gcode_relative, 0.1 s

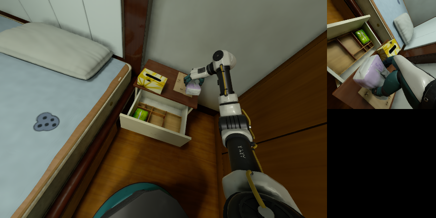R 594 -580 337, 9 -28 -96, 57 80 -18, 64, tips 15 4 125, 24 82 126, 7 84 125, -10 43 56, -22 42 51. Base. Head -33 31. Camera 300 -54 766, 37 -47 -80, -48 -84 26

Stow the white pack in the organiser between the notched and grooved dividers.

G91 G1 X-3.6 Y17.2 Z-12.2 A0.4 B0.8 C0.1 S49.4
